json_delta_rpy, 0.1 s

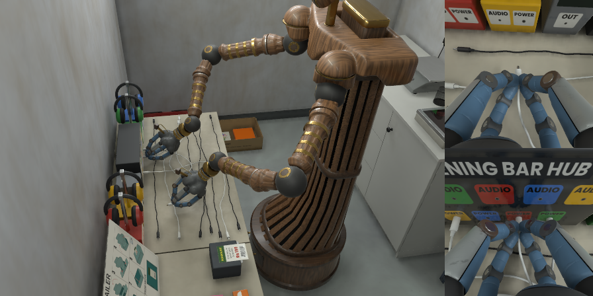R 852 -65 54, 80 1 -59, -41 -71 -57, 6, tips 0 -12 180, 13 0 180, 0 14 180, -14 0 180. L 738 285 59, 69 4 -72, 55 -67 49, 4, tips 0 10 178, 10 0 177, 2 -13 178, -12 2 179. Base. Camera 723 1539 1381, -12 -76 -63, -99 15 1

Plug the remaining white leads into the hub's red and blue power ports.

{"right": {"position": {"x": 1.5, "y": 0.0, "z": -0.2}, "grip": 0.00, "ring": {"ring_x": 1.5, "ring_y": 0.0, "ring_z": -0.6}}, "left": {"grip": 0.00}}
